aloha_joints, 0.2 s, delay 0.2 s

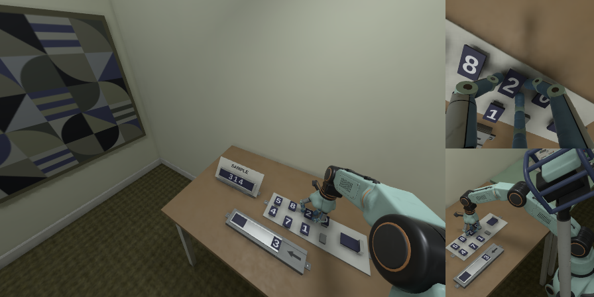R joints -14 48 62 -1 59 101, 598 167 27, 0 3 -100, 7 -100 -3, 34, tips 0 -40 148, 15 9 147, -15 9 147. Torso joints 191. Base. Camera 46 264 676, 64 50 -59, 61 -79 0
[-0.253, 0.837, 1.083, -0.025, 1.035, 1.766, 0.24, 0.000, -0.040, 0.148, 0.015, 0.009, 0.147, -0.015, 0.009, 0.147, 0.191, 0.000, 0.000, 0.000]

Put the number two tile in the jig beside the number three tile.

[-0.253, 0.837, 1.083, -0.025, 1.035, 1.766, 0.20, 0.000, -0.031, 0.147, 0.015, 0.009, 0.146, -0.015, 0.009, 0.146, 0.191, 0.000, 0.000, 0.000]
